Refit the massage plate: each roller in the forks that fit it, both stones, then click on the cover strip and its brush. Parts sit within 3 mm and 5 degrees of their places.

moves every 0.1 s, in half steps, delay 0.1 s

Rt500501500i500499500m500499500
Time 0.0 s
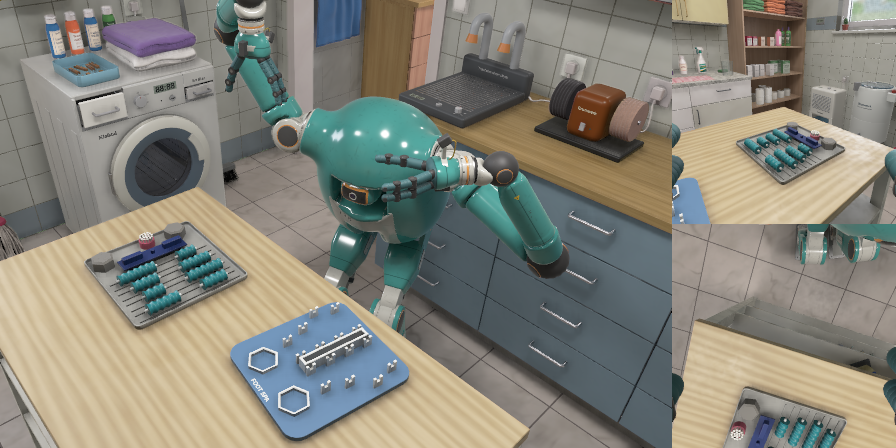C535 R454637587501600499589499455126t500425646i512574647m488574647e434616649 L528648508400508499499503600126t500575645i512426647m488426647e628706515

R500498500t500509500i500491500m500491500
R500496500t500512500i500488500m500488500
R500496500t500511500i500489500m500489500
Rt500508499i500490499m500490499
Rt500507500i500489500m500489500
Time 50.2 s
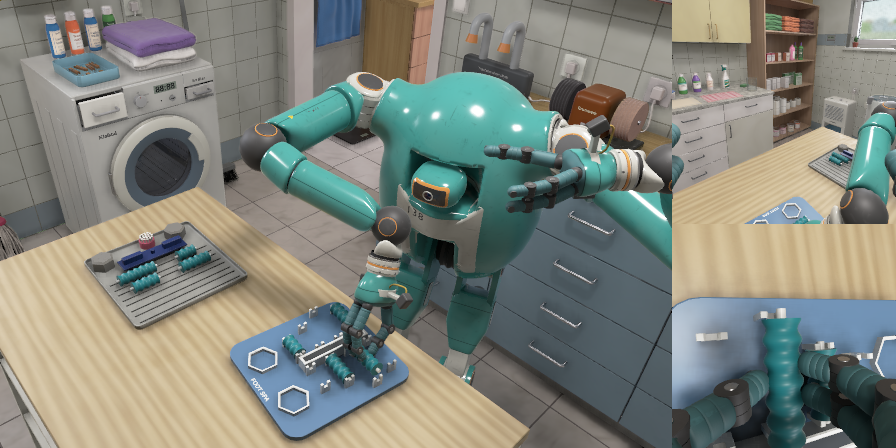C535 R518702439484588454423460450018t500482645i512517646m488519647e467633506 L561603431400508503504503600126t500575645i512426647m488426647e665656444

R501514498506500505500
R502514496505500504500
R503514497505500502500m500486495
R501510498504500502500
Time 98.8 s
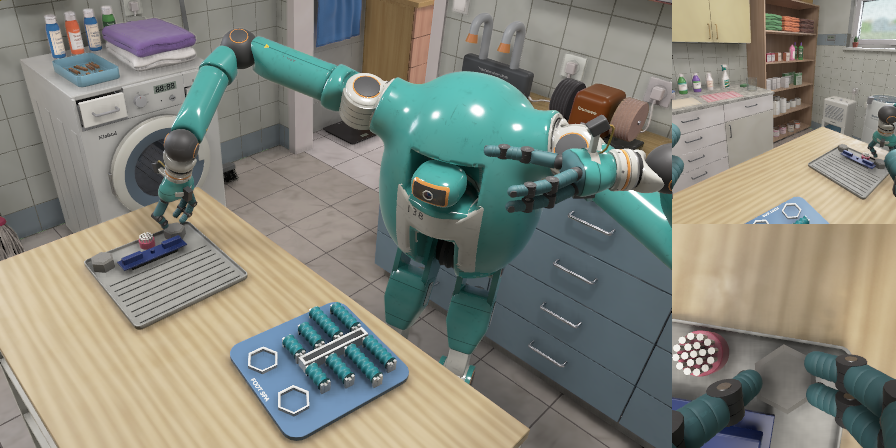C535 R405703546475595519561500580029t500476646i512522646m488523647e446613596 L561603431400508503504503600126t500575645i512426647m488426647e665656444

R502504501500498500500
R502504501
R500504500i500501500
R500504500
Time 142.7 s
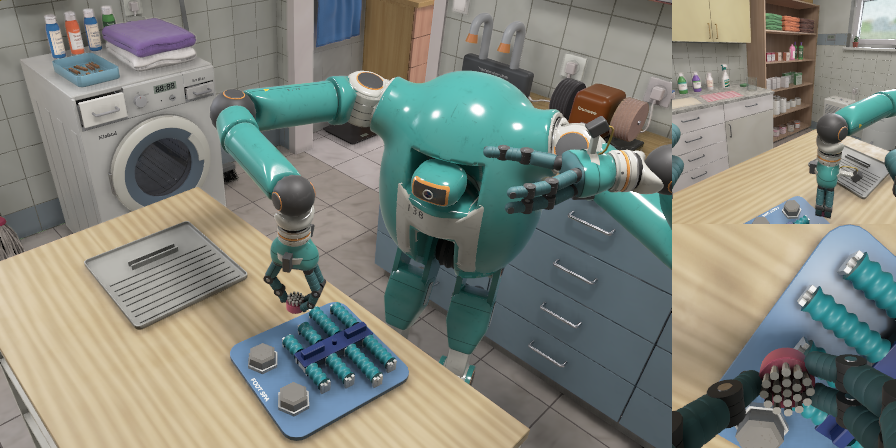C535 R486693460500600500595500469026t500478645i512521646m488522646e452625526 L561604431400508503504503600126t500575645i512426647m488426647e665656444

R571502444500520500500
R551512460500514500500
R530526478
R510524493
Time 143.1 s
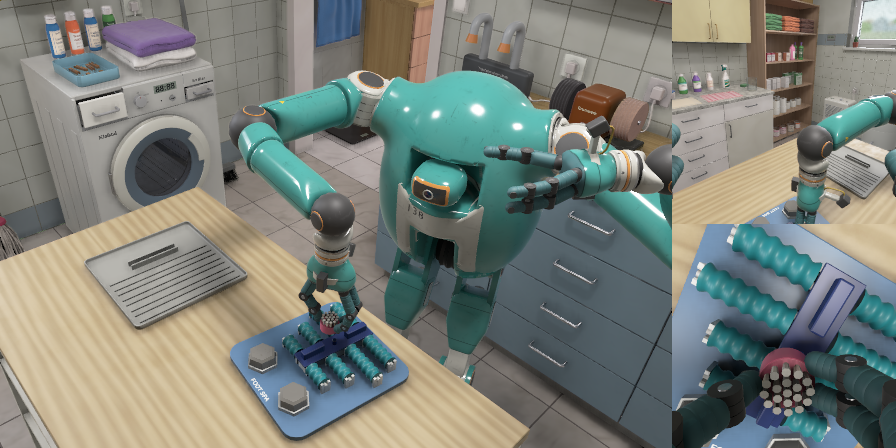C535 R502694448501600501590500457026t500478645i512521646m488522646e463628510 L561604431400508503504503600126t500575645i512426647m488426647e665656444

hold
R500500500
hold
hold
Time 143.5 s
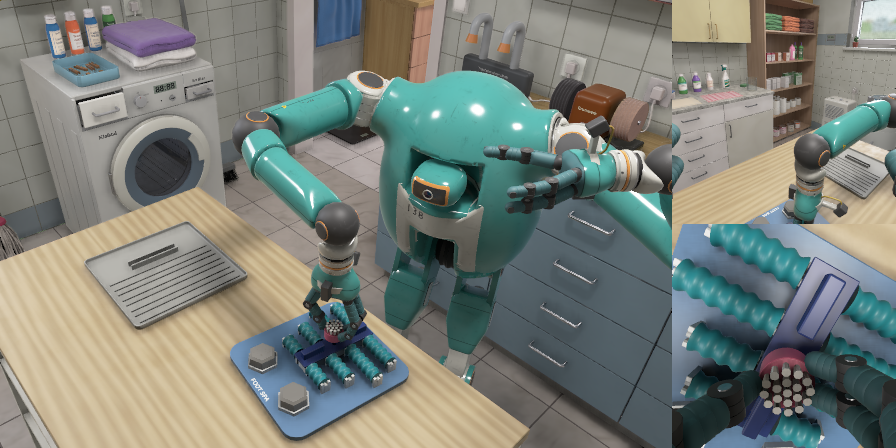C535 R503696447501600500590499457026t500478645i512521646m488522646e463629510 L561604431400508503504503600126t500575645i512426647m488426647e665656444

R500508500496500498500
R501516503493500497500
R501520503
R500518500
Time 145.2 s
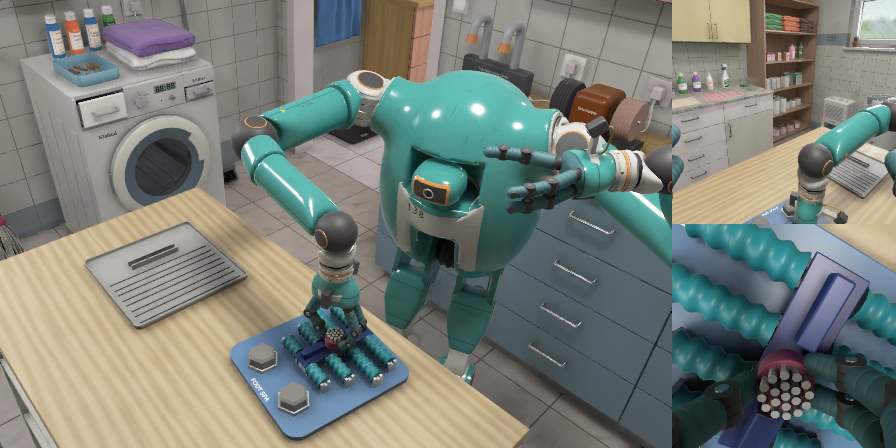C535 R503702447502600496590496457026t500477644i512520645m488521645e462632511 L561604432400508503504503600126t500575645i512426647m488426647e665657444

R500500500
R500496500
R500496500
R500496500
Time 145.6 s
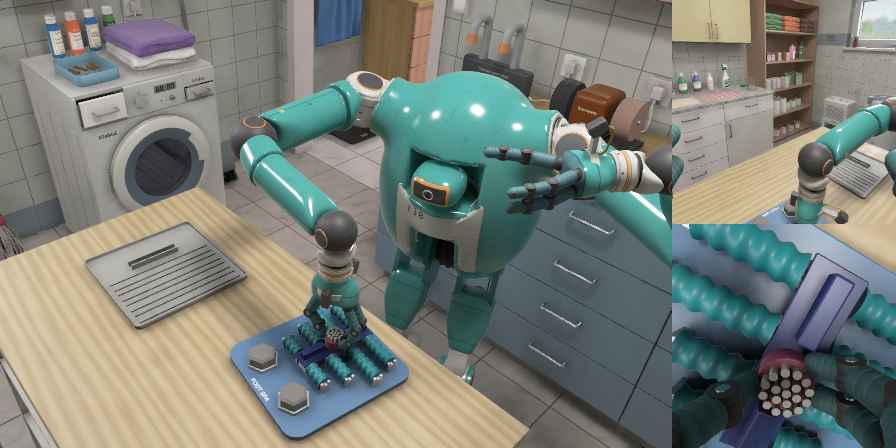C535 R503702447502600497590497457026t500478644i512521645m488522646e462632511 L561604431400508503504503600126t500575645i512426647m488426647e665656444

hold
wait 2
Rt500520492i500484495m500483494
R501500498t500507498i500494499m500494499
Rt500499500i500501500m500501500
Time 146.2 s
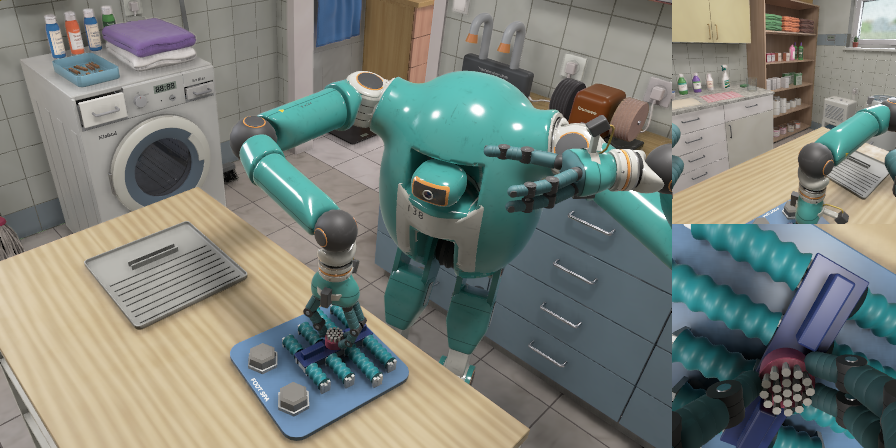C535 R503702447502600496590497457026t500478644i512521646m488522646e462632512 L561603431400507503504504600126t500575645i512426647m488426647e665656444

R500500500t500498500i500502500m500502500
Rt500497500i500503500m500503500
Rt500497500i500504500m500504500
Rt500487500i500514500m500513500
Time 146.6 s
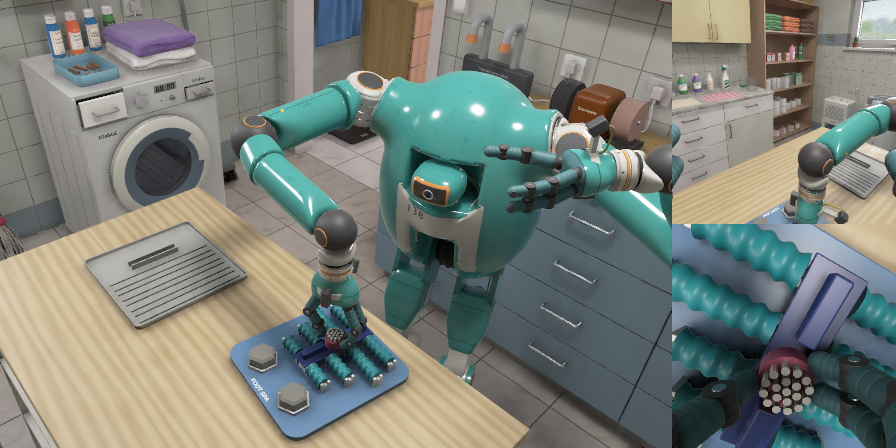C535 R503701447502600496590496457033t500474645i512524646m488525647e462632512 L561604431400508503504504600126t500575645i512426647m488426647e665656444

Rt500487501i500516500m500514500
Rt500489501i500512500m500511500
hold
hold
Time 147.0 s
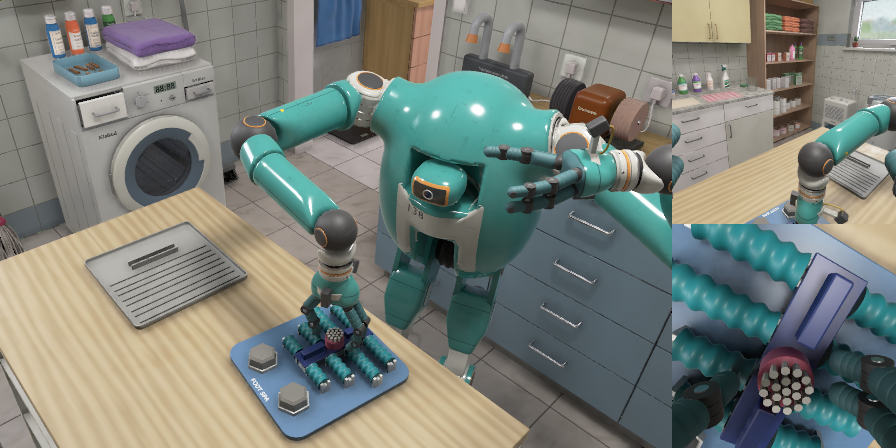C535 R503701447502600496590496457058t500462646i512538646m488537647e462632512 L561604431400508503504503600126t500575645i512426647m488426647e665656444

R499502502t500499500
hold
R500502500
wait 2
R500486500
R501466503
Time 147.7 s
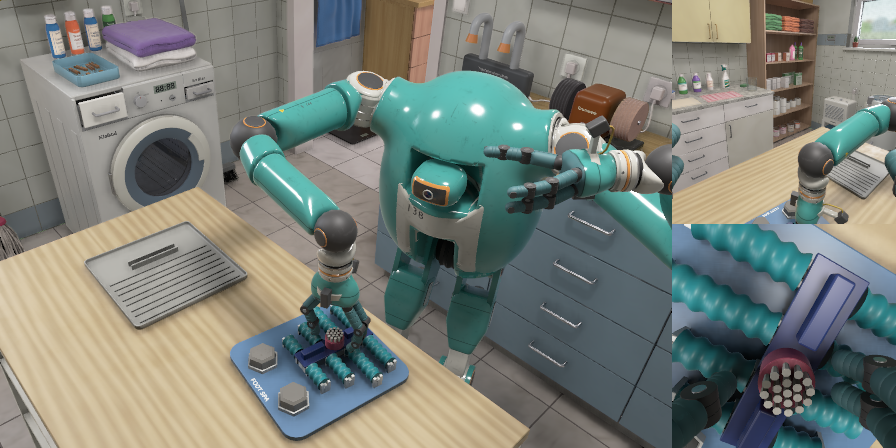C535 R503701447502600497590497457061t500461646i512538646m488538647e462632512 L561604431400508503504503600126t500575645i512426647m488426647e665656444

R500446509
R503434519e489458515
R505436533490500502500e474454532
R507444552479500504500
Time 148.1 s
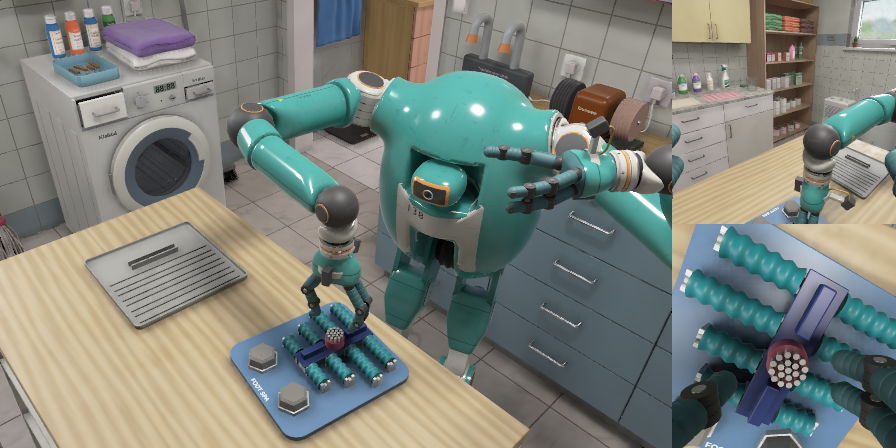C535 R503689450502600495590496457061t500461646i512538646m488538647e461626513 L561604431400508503504503600126t500575645i512426647m488426647e665656444

R509454572472502505500
R512462580469500506500e453492571
R517480558478496505500e468566536
R509492533488498501500e488636508
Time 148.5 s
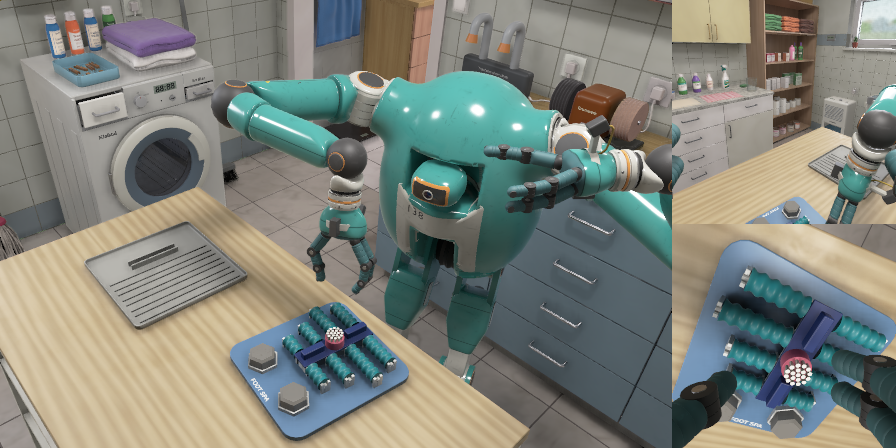C535 R506679465498597474590491458061t500461646i512538646m488538647e451619527 L561604432400507504504504600126t500575645i512426647m488426647e665656444

R496494518494502499500e499630502
R493494516496504500500e504578506
R501494518495502502500e505544504
R505494518495500502500e506540501
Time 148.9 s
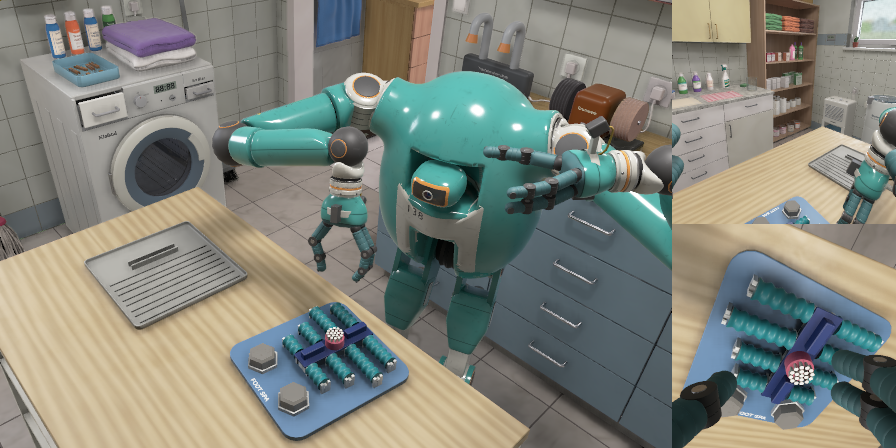C535 R506677469497595469590489458061t500461646i512538646m488538647e450642529 L561603431400508503504504600126t500575645i512426647m488426647e665656444

R503498517495500502500e509550500
R502496516495500502500e511548500
R502494516495500502500e511542500
R504492521493500501500e513546501
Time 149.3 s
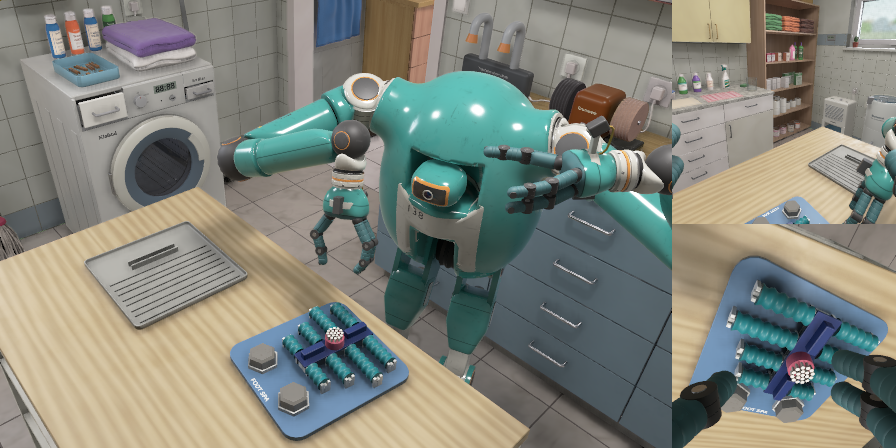C535 R506676472496593464590488458061t500461646i512538646m488538647e451652529 L561604431400508503504504600126t500575645i512426647m488426647e665656444

R505490528490500502500e517554501
R503492523490500502500e515544500
R501496512e508520501
Re503504499
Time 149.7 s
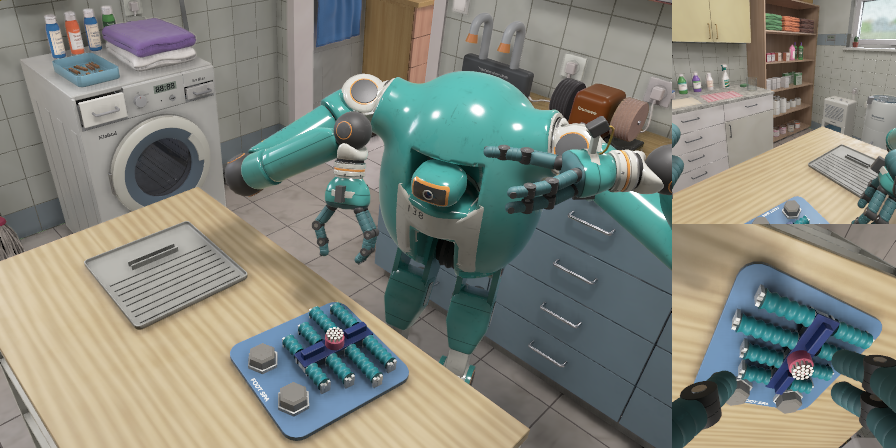C535 R507674477495591458590486459061t500461646i512538646m488538647e455662530 L561604431400508503504503600126t500575645i512426647m488426647e665656444

hold
hold
hold
hold
R501498498
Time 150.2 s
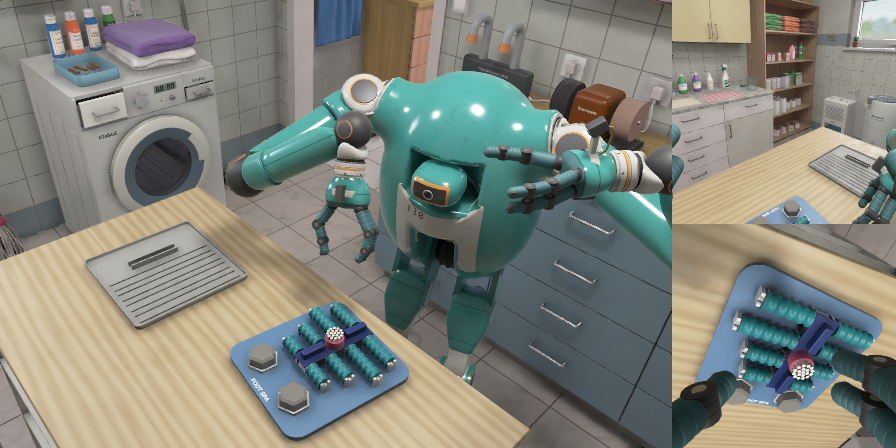C535 R507674477495591459590486459061t500461646i512538646m488538647e455662530 L561604431400508503504503600126t500575645i512426647m488426647e665656444

hold
hold
hold
hold
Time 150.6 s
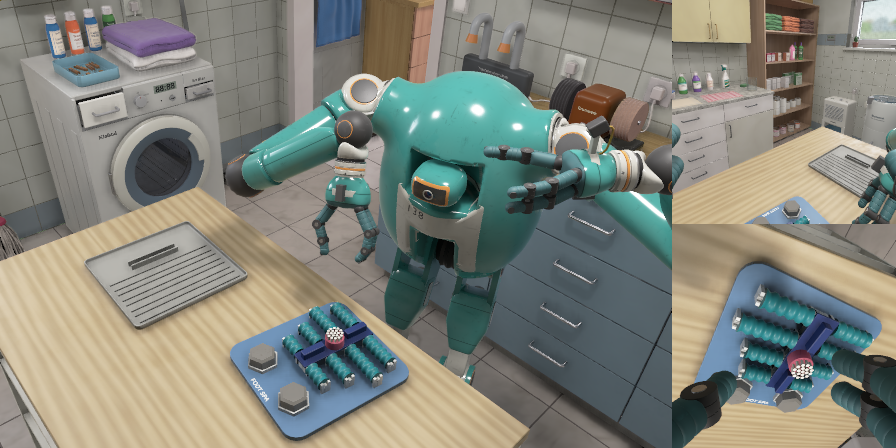C535 R507674477495591459590486459061t500461646i512538646m488538647e455662529 L561604431400508503504503600126t500575645i512426647m488426647e665656444

hold
hold
hold
hold
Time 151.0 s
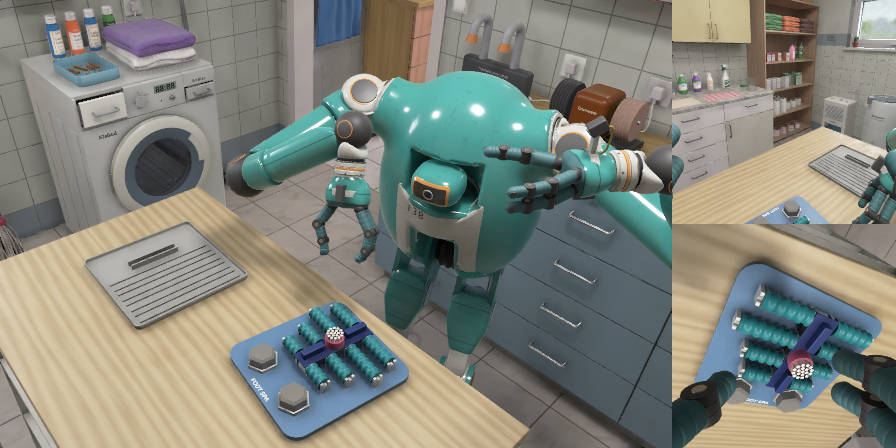C535 R507674477495591459590486459061t500461646i512538646m488538647e455662529 L561604431400508503504503600126t500575645i512426647m488426647e665656444

hold
hold
hold
hold
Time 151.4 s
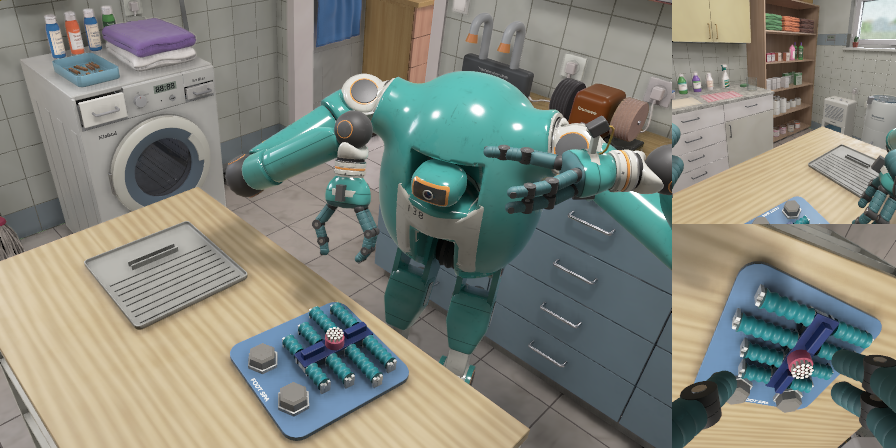C535 R507674477495591459590486459061t500461646i512538646m488538647e455662529 L561604431400508503504503600126t500575645i512426647m488426647e665656444

done
